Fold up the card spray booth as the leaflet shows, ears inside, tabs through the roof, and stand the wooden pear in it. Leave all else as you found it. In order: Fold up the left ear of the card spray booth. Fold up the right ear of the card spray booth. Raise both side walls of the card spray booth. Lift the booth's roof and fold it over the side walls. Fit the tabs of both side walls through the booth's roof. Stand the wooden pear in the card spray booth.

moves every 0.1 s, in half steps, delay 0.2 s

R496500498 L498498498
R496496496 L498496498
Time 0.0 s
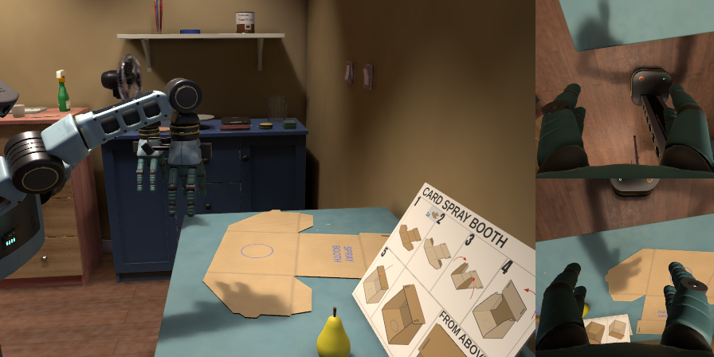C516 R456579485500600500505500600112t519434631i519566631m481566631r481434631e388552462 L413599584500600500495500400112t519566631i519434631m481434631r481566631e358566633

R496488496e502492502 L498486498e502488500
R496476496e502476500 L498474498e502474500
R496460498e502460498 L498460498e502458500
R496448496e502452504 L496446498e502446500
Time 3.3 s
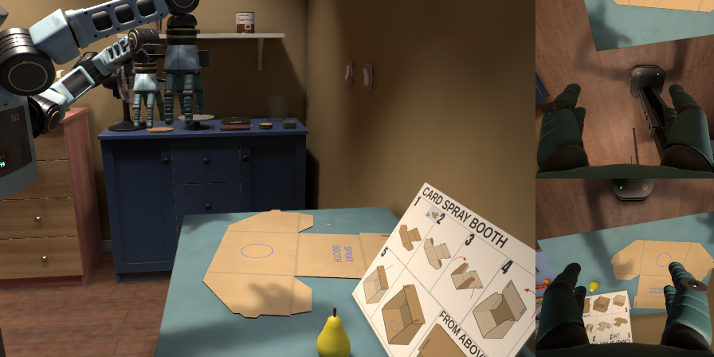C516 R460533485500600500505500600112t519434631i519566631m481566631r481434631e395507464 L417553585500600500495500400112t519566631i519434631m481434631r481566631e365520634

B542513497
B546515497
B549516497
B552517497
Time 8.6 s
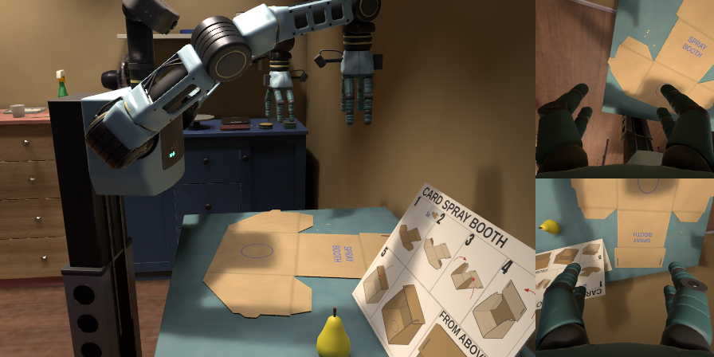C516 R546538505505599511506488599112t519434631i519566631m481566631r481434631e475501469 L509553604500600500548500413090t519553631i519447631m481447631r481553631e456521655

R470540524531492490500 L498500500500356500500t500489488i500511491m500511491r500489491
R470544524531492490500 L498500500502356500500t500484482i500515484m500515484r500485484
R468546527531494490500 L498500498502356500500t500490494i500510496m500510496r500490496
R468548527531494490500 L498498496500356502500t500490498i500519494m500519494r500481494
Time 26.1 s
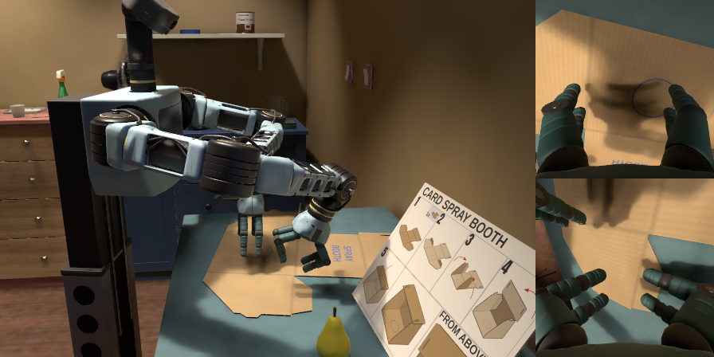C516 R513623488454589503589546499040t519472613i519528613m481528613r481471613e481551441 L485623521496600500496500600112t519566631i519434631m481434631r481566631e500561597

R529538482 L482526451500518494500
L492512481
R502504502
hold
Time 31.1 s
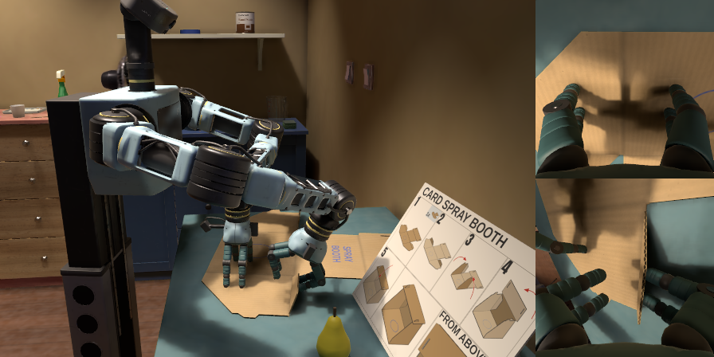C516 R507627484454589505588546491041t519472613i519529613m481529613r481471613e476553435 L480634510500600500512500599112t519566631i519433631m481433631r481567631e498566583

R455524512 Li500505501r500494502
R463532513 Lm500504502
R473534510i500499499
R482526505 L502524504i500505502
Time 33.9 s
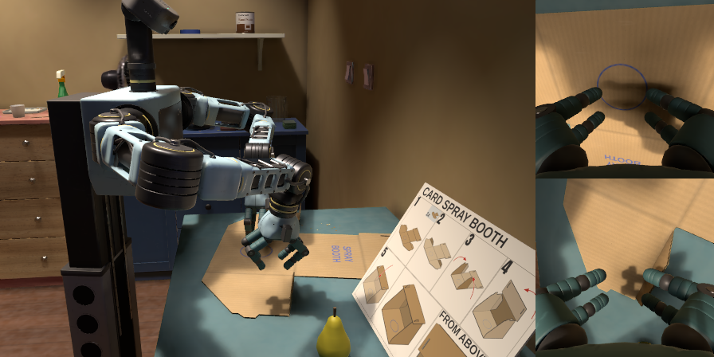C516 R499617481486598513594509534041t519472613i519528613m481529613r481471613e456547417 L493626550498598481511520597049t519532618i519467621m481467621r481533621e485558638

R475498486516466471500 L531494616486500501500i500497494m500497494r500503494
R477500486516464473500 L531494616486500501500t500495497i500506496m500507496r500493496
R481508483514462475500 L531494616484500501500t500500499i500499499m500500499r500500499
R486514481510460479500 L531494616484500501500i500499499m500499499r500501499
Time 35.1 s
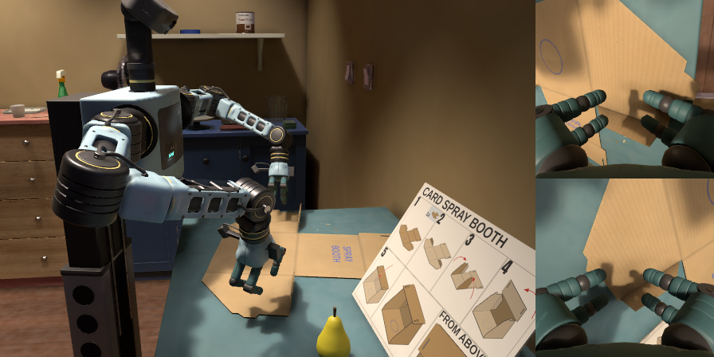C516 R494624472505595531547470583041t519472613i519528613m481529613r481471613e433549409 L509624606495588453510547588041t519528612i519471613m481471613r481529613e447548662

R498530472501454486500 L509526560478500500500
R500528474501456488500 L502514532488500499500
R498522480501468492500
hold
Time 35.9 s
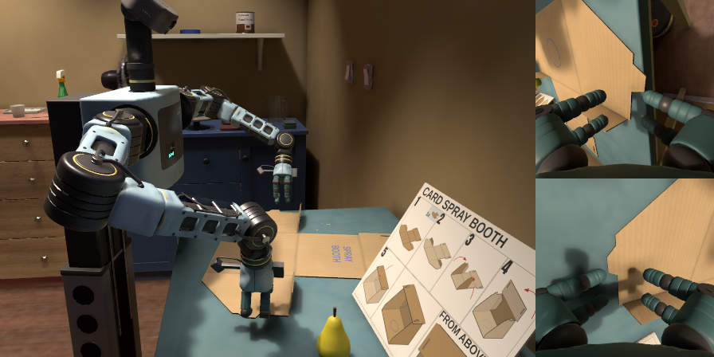C516 R494631465504594534511466593041t519472613i519528613m481529613r481471613e432550409 L511629620494580440509560579041t519528612i519471613m481471613r481529613e448549662

hold
hold
R498498498 L496500496
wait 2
R498500498
hold
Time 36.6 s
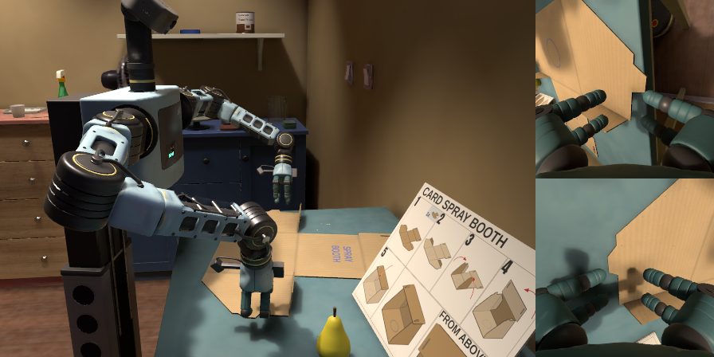C516 R494631465504594534511466593041t519472613i519528613m481529613r481471613e432550409 L511629619494580440509560579041t519528612i519471613m481471613r481529613e447549662

hold
R498520504 L498520496
R499536510500500498500 L497536490
R499536514e526504504 L497536486
R501522516 L497520484
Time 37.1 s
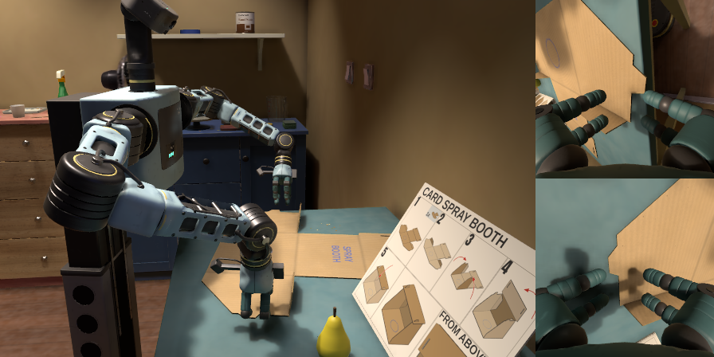C516 R494634466504594534511466593041t519472613i519528613m481529613r481471613e433551409 L511632619494580440509560579041t519528612i519471613m481471613r481529613e449550662

R501506518 L496502480
R500500520 L494492478
R499490516t500499501 L497484482
R499476514 L497476484
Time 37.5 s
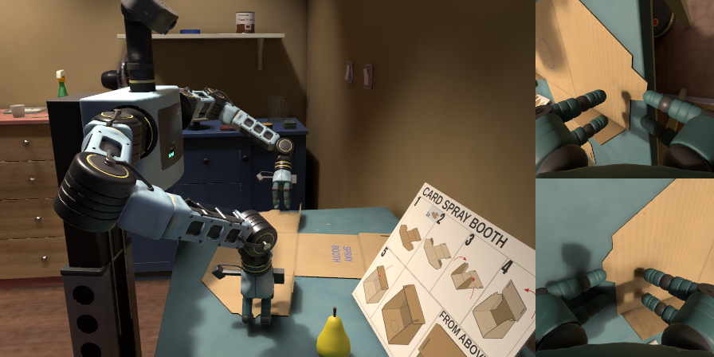C516 R494636468504594533510467594041t519472612i519528613m481529613r481472613e436551410 L511634617494580440509560580042t519529613i519471613m481471613r481528613e449550661

R499458512 L497458482
R499438514t500503498 L496438480498500502500
R498420522t500505497 L494418474
R498414528t500506496 L494410468
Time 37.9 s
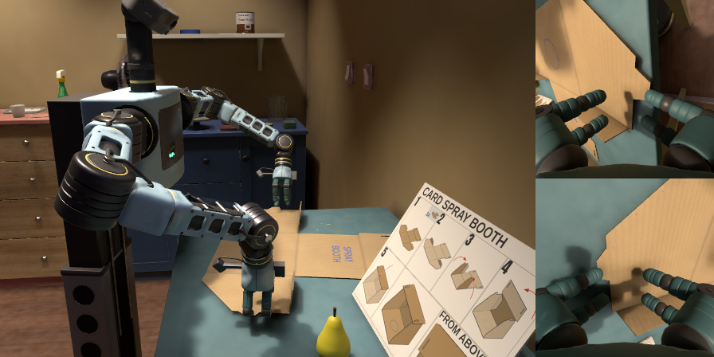C516 R494630469504594533510467594045t519467616i519528613m481529613r481471613e434550410 L511628616494581441509559580043t519530614i519471613m481471613r481529613e447549662

R500434528t500506495 L494432470t500497498
R499470518t500507494 L496470478496500500500
R498526502 L500528498
R497568486506502500500t500506495 L501572516
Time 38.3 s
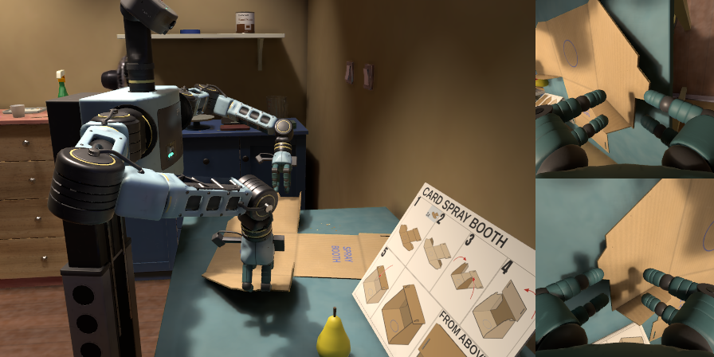C516 R494619471504595532510467594042t519470614i519528613m481529613r481471613e433548409 L510616613493581442509559580041t519528612i519471613m481471613r481529613e444547663

R494570474520502498500 L502578526
R494548470532502498500 L502560530
R494522474528502496500 L500532522
Rt500498502 Lt500500501
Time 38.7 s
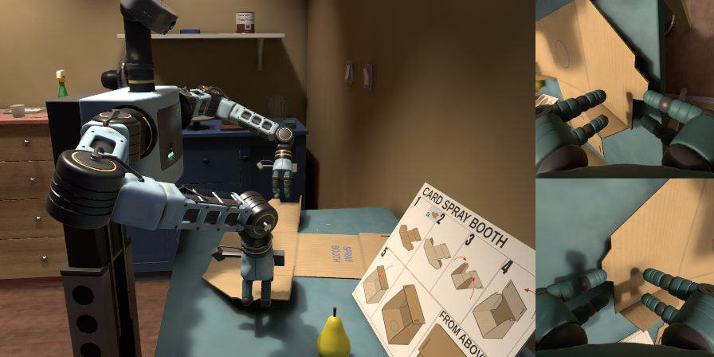C516 R494628468504591540510460591038t519475610i519528613m481529613r481471613e431549409 L511626617492580440509560579040t519528612i519471613m481471613r481529613e447549662

Rt500496503 Lt500501501
hold
Rt500498502
hold
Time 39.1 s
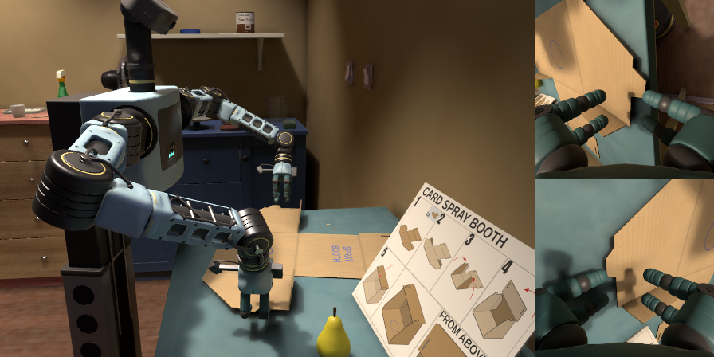C516 R493629466506588546510453588040t519472612i519528613m481529613r481471613e428549409 L511628618493580440509560579041t519528613i519471613m481471613r481529613e447549662

R500500500
R498500500504500500500
R498508498516500499500 L498506500502500500500
R498514496530500498500 L500514500504500498500
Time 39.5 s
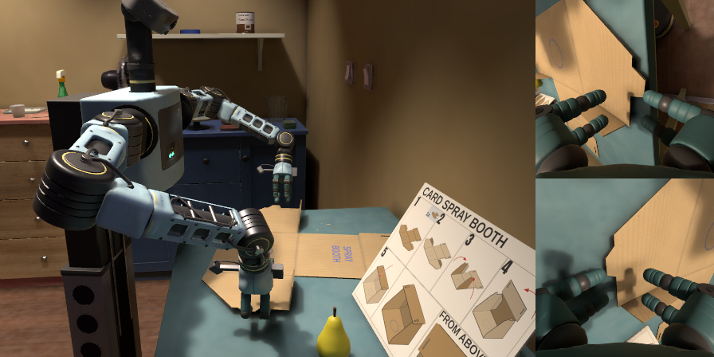C516 R494629466506588547510453588041t519471613i519528613m481529613r481471613e428549409 L511628618493580440509560579041t519528613i519471613m481471613r481529613e447549662

R498514500528500498500 L500516496
R500508506 L499510488
R501502514 L497502484502500500500
R499492518 L495492482
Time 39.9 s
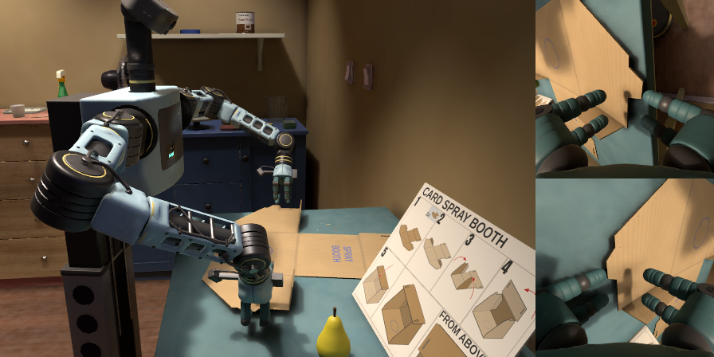C516 R494631466506581558509441581041t519471613i519528613m481529613r481471613e428550409 L511630618494581441509559580041t519528613i519471613m481471613r481529613e448550662

R500460522 L494460480
R500424526 L494426474
R501396538t500501499 L493394458
R502384550 L492380444496500500500
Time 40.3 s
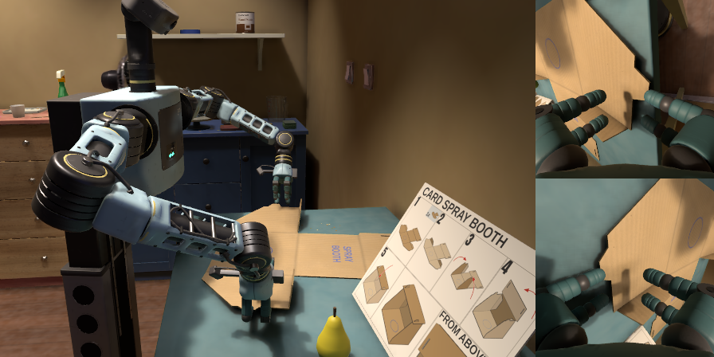C516 R494626469506581558509441580042t519470614i519528613m481529613r481471613e427549409 L511625616493582443510558581042t519530614i519471613m481471613r481529613e446548662

R505384566508502499500t500502499 L490380429490500501500t500498499
R506388578514502499500t500501499 L489384417484500501500
R509396588522500498500 L489392407476500504500
R510406598530500498500 L486402397470500504500
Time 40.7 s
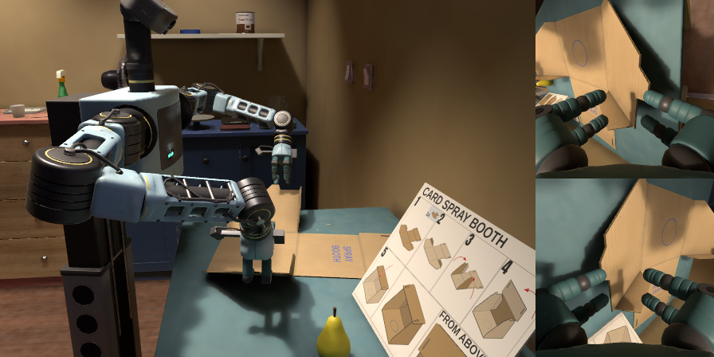C516 R495606477507580560509440579040t519472612i519528613m481529613r481471613e426547409 L510605607493580441510559580040t519528612i519471613m481471613r481529613e443545663

R510418606536500495500t500499501 L485414387464500505500t500501501
R511428612542502495500t500498502 L485426381458500503500
R511444615546502494500t500497503 L484442375454500504500t500503502
R511458619548500494500e557506510 L484458373452500506500
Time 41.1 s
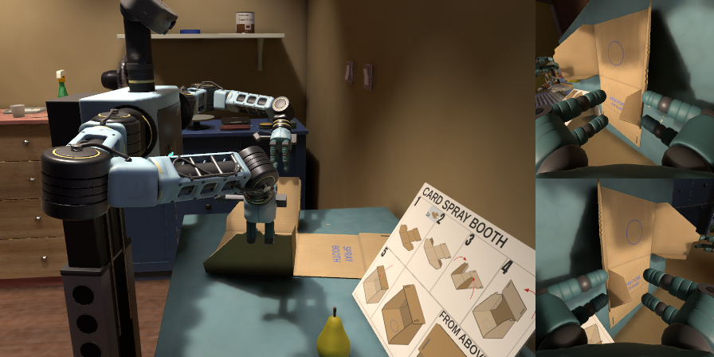C516 R497592493508569572508428569039t519474611i519528613m481529613r481471613e431547409 L508590589491570429508572569039t519527611i519471613m481471613r481529613e444545663

R509478622548500494500t500498502e565510515 L484478373452498506500t500503502
R509498622546500494500 L482494375454498506500
R509520614540502495500 L484510397460498503500
R508540602534502495500 L488516421468500502500
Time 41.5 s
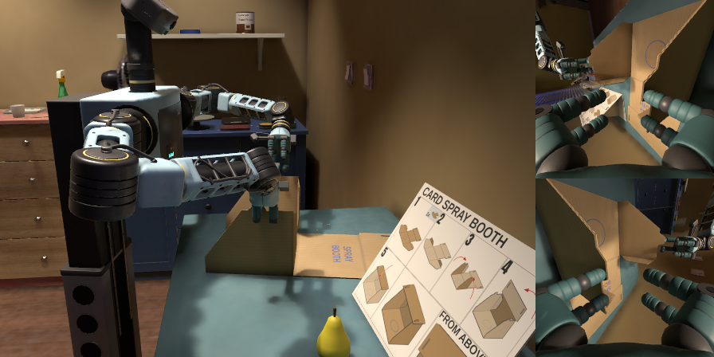C516 R499587513509548587505412548042t519471614i519528613m481529613r481471613e442548411 L506585568490549414506587549042t519529613i519471613m481471613r481529613e450548661

R505562590522502496500 L492520444478500502500
R504578580 L493520458486500501500t500500499
R503592568506502500500t500500499 L494518470t500500499
R500594554e543558541 L494514478
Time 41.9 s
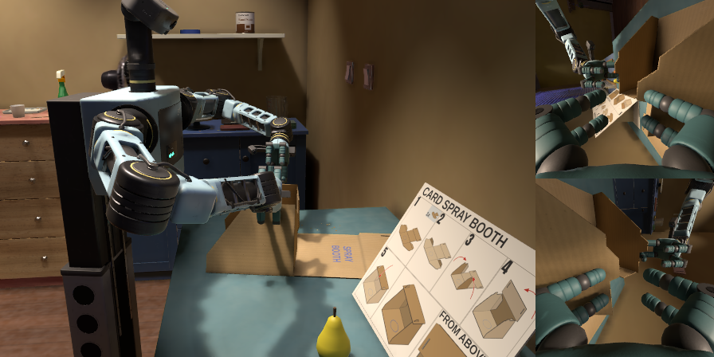C516 R501595529510535593504406535042t519471614i519528613m481529613r481471613e453557417 L504587557489536407504593536042t519529613i519471613m481471613r481529613e456551660

R499570534
R497534514 L495510488t500501501
R495482492 L494534470e527510488
R496440472 L492564450
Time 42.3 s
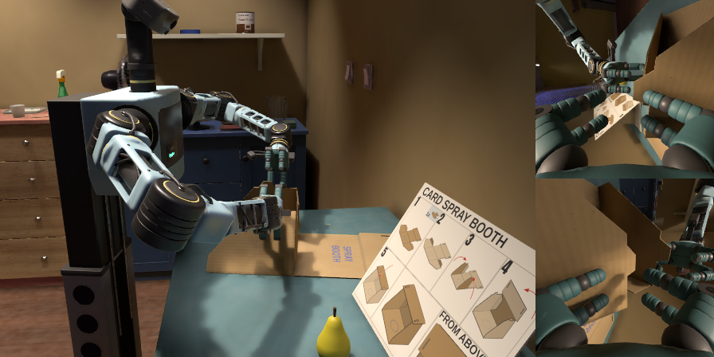C516 R502607536510533594504406533041t519471613i519528613m481529613r481472613e459565422 L504589554489535407504594534041t519528613i519471613m481471613r481529613e457553659

R494414452 L493588442
R493408436498500500500 L492594446500498500500
R489420417486500501500 L493572464
R486440401474498502500 L493534485
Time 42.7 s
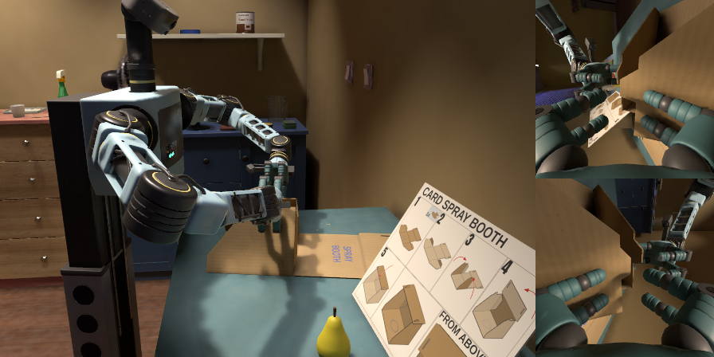C516 R501596530511534593504406534041t519471613i519528613m481529613r481471613e454557417 L503601546489534407504594534042t519529613i519471613m481471613r481529613e464558655

R483464391464498503500 L497480508
R483484387460498505500 L500434530
R485504387456500505500 L504408550
R487520391456500505500 L505402566502500500500t500500499
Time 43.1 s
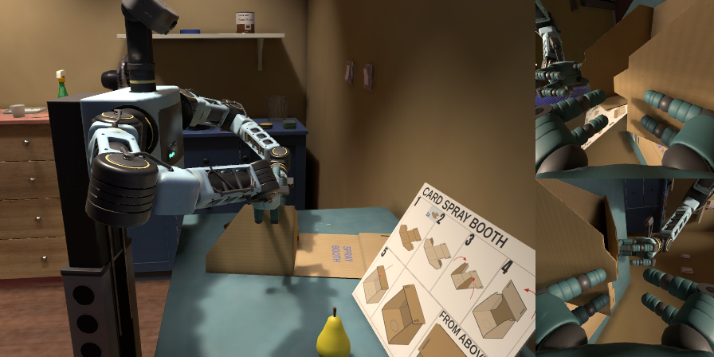C516 R499589513510549586505413549041t519471613i519528613m481529613r481471613e441549411 L503602546489534407504594534042t519529613i519471613m481471613r481529613e464558655

R488532395456500505500 L509418588514500499500
R489538405458500505500 L510438606526502498500
R491530433468500504500 L511462617536502495500
R495518462 L511482621540502495500
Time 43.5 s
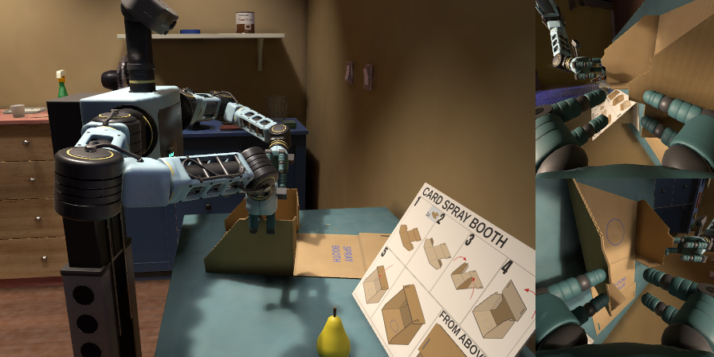C516 R497593495509568573508427568041t519471613i519528613m481529613r481471613e432547409 L504588559490540409505591540041t519528612i519471613m481471613r481529613e455551660

L511504621542500495500
L511520617544500497500
L511534612544500497500
L510538600542500497500
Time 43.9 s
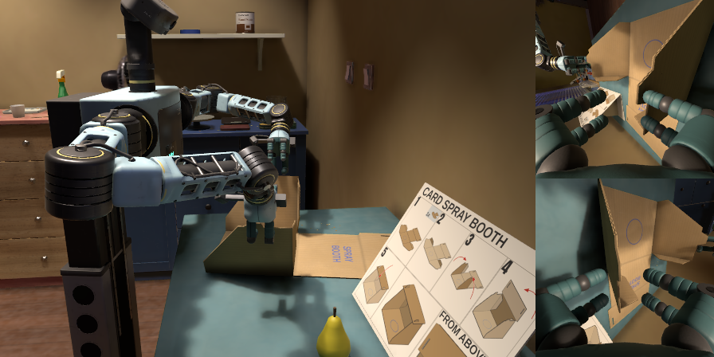C516 R497596490508574567509433573041t519471613i519528613m481529613r481471613e431547409 L507588579491560420507580559041t519528612i519471613m481471613r481529613e446546662

L505530570530500498500
L503518540518500499500
hold
L498502504
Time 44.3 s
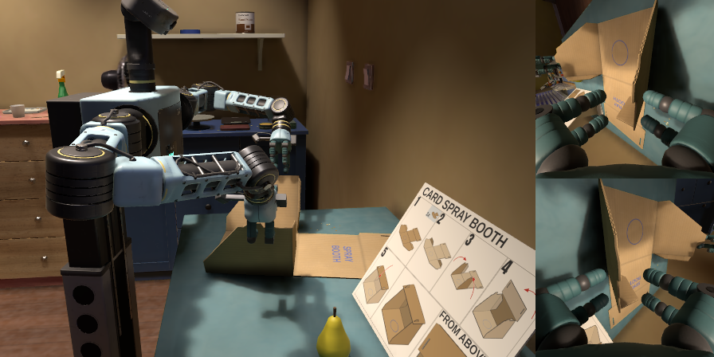C516 R497596490508574567509433574041t519471613i519528613m481529613r481471613e431547409 L508593592493573432508568573041t519528612i519471613m481471613r481529613e444545663

hold
hold
R496476496488498501500t500489512i500514515m500513515r500487515 L511484507512500499500
R496454496476498502500t500476518i500527518m500527518r500473518 L525472510522500496500
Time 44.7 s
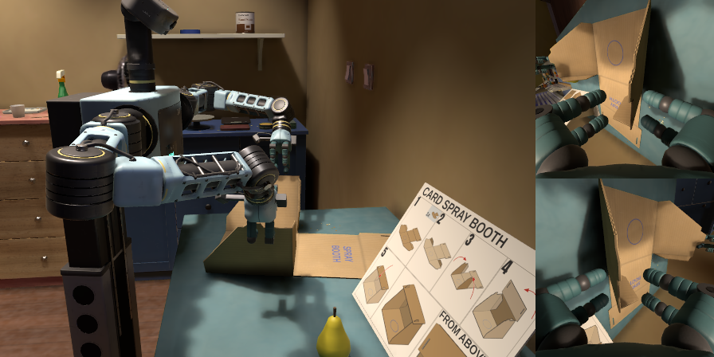C516 R497596490508574567509433574041t519471613i519528613m481529613r481471613e431547409 L508594593493574434508567574041t519528612i519471613m481471613r481529613e444545663

R498440506466500503500t500467516i500534515m500533515r500466515e543472507 L552470502526500496500e526506496
R504444522462500503500t500476507 L577480486522500496500
R510454547462500503500t500487501i500515502m500514501r500486501 L600490470516500499500e614514465
R515466569464500503500t500495499i500506500 L615498457512500499500e626510450
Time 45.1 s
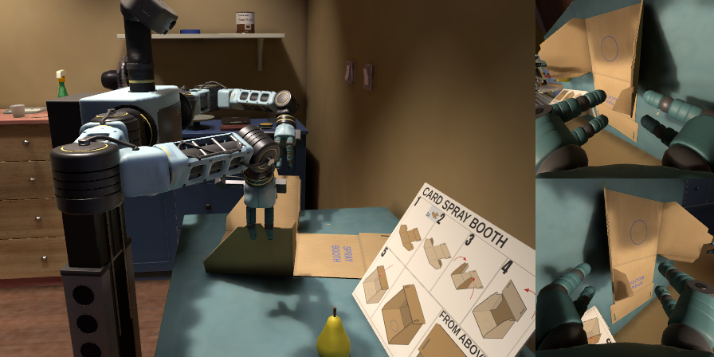C516 R496588491506584554509445583105t519439632i519560631m481560632r481440631e436543410 L515590593494582443510558581041t519528612i519471613m481471613r481529613e451546661

R519474589466500503500r500498500e631450560 L623502452510500499500
R520480601466500503500t500499500e639442583 L624504450508500497500
R518490605468500502500e632442600 L619508451508500497500
R516502605470500502500 L613518451
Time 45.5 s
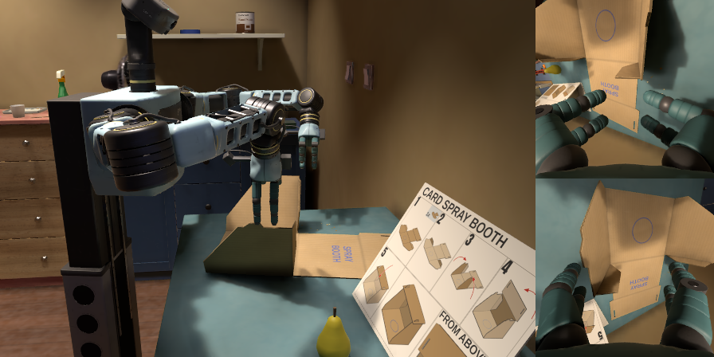C516 R500583503504593536510464593112t519434631i519566631m481566631r481434631e457536419 L535590586493585448510553584041t519528612i519471613m481471613r481529613e472548652

R514522599472500502500 L599538452506498498500
R511540591476500502500 L585562453506498496500
R508560582478500502500 L567588457506498496500
R506574576480500500500 L555606460
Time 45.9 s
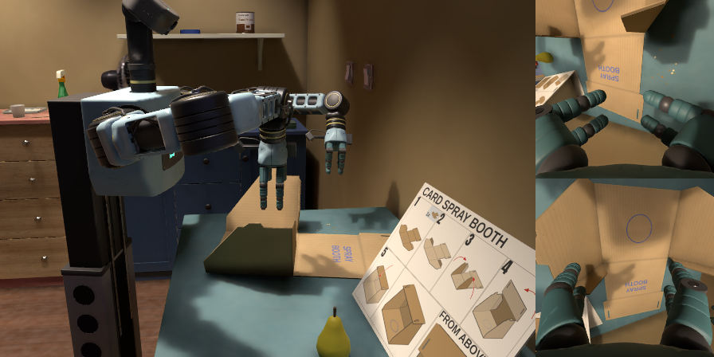C516 R503586520502598519511481598112t519434631i519566631m481566631r481434631e476529437 L553595579493587450510550586041t519528612i519471613m481471613r481529613e486550638

R503584570482500499500e554516602 L545618460504500498500
R503588568484500501500e546522601 L543624463506500498500
R505592560486500501500 L537626465
R504596552488500501500 L532622467
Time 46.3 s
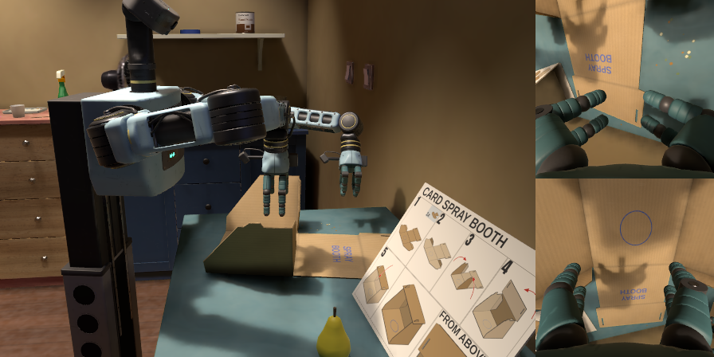C516 R505599532501600507511493599112t519434631i519566631m481566631r481434631e486531454 L562613572493588452510548587041t519528612i519471613m481471613r481529613e494557626

R501602540490500501500 L520588476
R500604530 L509550487
R498608520
R497606510e506554532
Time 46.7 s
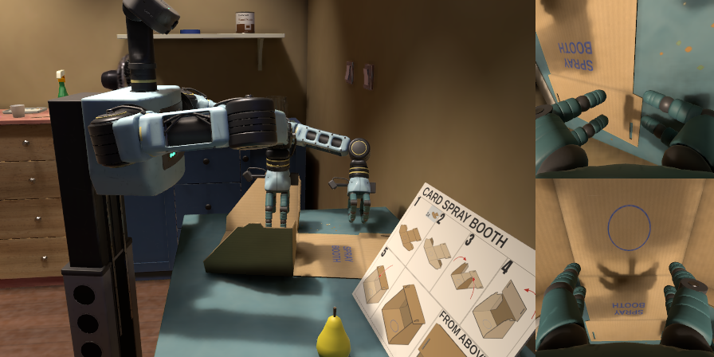C516 R506615539500600500511500599112t519434631i519566631m481566631r481434631e490538467 L566629568494588453511547588041t519528612i519471613m481471613r481529613e497563613

R496578504
hold
hold
hold
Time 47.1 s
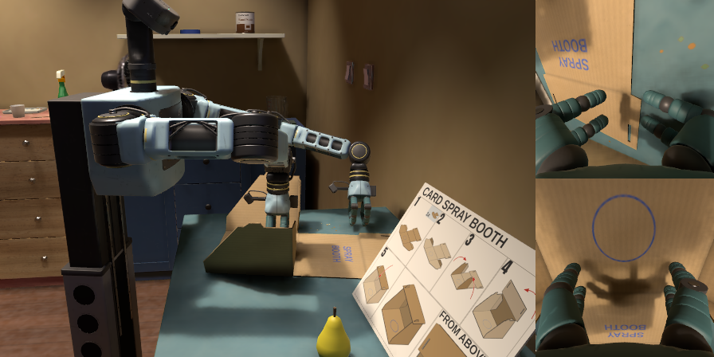C516 R506628541500600500511500599112t519434631i519566631m481566631r481434631e491545472 L566630568494588453511547588041t519528612i519471613m481471613r481529613e497564613

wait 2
R498500498
L496498498
hold
R498500496
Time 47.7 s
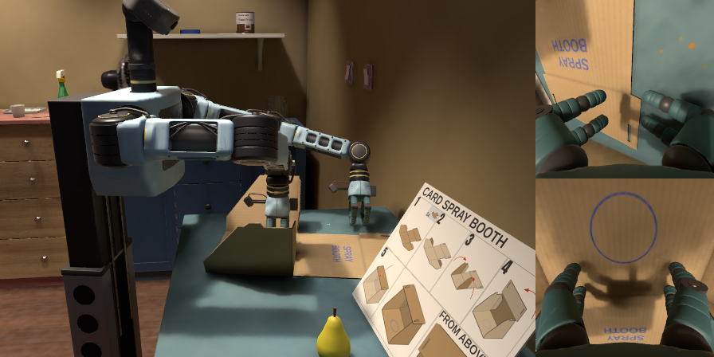C516 R506629541500600500511500599112t519434631i519566631m481566631r481434631e491545471 L566630568494588453511547588041t519528612i519471613m481471613r481529613e497564613

hold
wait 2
R498512498498500498500 L495512492504498500500
R498524500 L495526486508498499500
R498534500 L495532484512498499500
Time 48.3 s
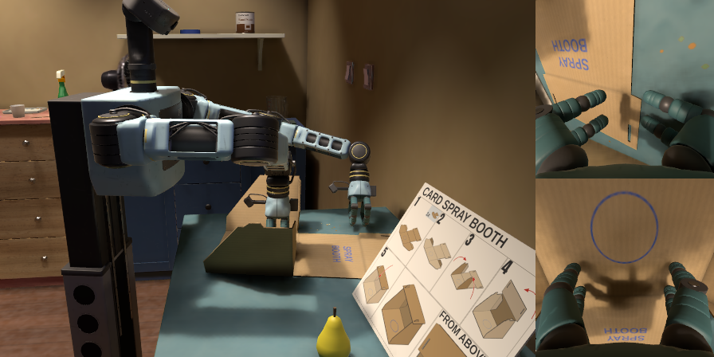C516 R506630541500600500511500599112t519434631i519566631m481566631r481434631e491545471 L566630568494589454510547588041t519528612i519471613m481471613r481529613e497564613

R498534498 L495526486512500497500
R500528496 L495514486
R498522496 L495506484
R498524498 L497502482
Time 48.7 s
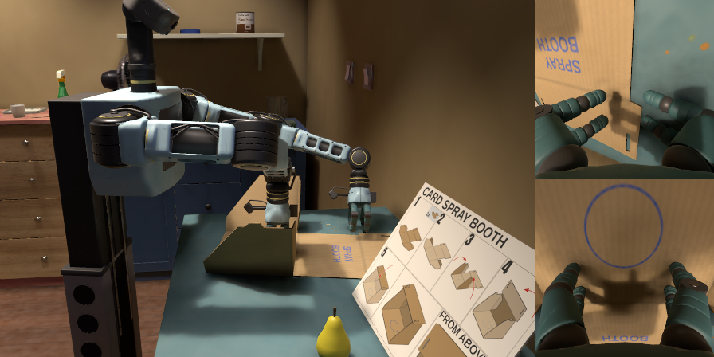C516 R506634541501600500511500599112t519434631i519567631m481567631r481434631e491548473 L566635566495591459510541591041t519528612i519471613m481471613r481529613e497565610

R500526498 L498498480
R500528496 L498488478e506488494
Rt500502501i500499501 L496474480
L495454482
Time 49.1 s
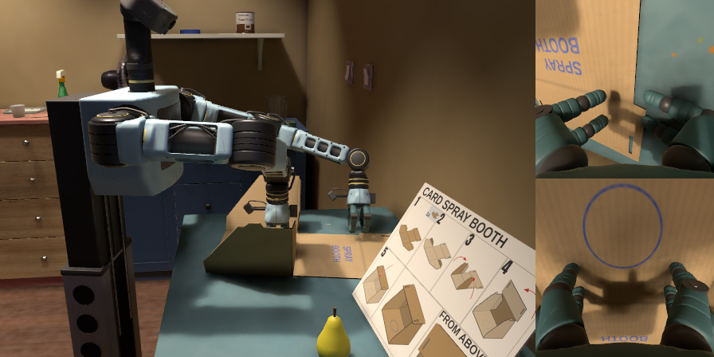C516 R506634541501600500511499599112t519432630i519566631m481566631r481432630e491548472 L566635564496592460510540591041t519528612i519471613m481471613r481530614e498565609

Rt500503501r500503501 L489432487r500496497
Rt500504501 L481410489r500494496
Rr500504501 L473400492r500493495
R498526496t500504502 L475420492r500492494
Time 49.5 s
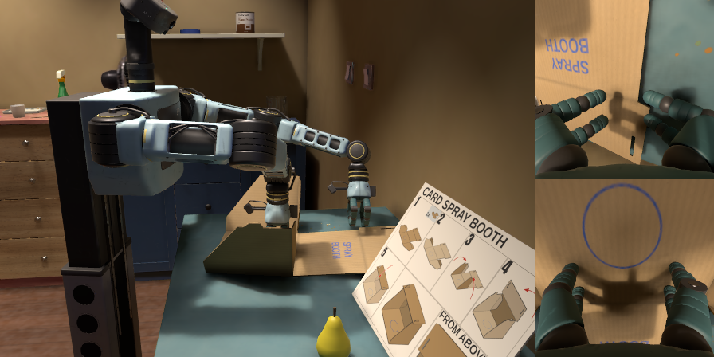C516 R506634541501600501511499599112t519432630i519566631m481566631r481432630e491548472 L565625564497592460510540591041t519528612i519471613m481471613r481533616e497560615

Rr500504502 L485460491r500491493
Rt500505502r500505502 L505524490r500491492
Rt500505502 L519574492r500491492
Rr500505502 L523584506492502503500r500491492
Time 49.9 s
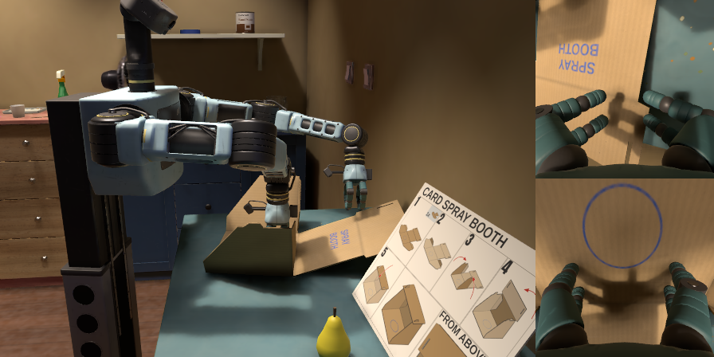C516 R506634541501600501511499599112t519432630i519566631m481566631r481432630e491548472 L562618564497592460510540591041t519528612i519471613m481471613r481531615e497557619

Rt500505502 L518568521486502501500
Rt500506503r500505503 L510538521486500501500r500494494
Rr500505503 Lr500497498
Rm500499500 L503506510r500503504
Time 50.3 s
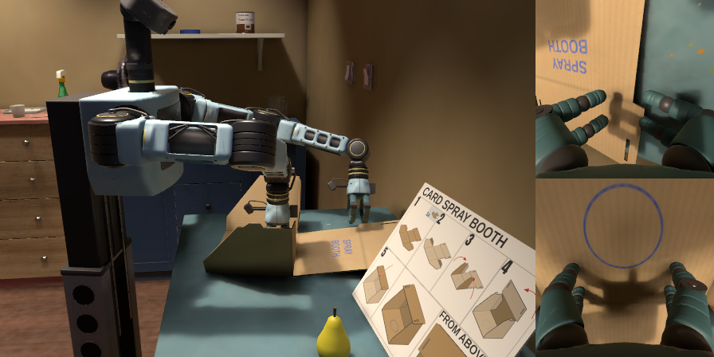C516 R506634541501600500511500599112t519434631i519567631m481567631r481434631e491548473 L565629566495589455510545589041t519528612i519471613m481471613r481524608e497563613

Ri500497501r500505502 Lr500505505
hold
Lr500503502
Rt500505501i500496501m500498501
